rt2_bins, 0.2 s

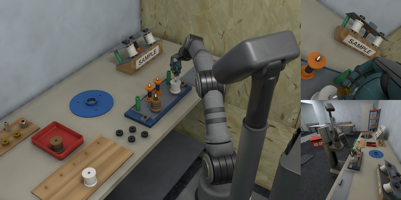R 481 -401 132, 0 4 -100, 87 -50 -2, 13, tips 13 26 104, 20 52 105, 5 51 105. Base. Camera -225 753 1012, 47 -64 -61, -81 -58 -2

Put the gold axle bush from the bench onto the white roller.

0 128 128 128 127 128 128 254 128 128 128 128 128 128 128 128 128 128 128 128
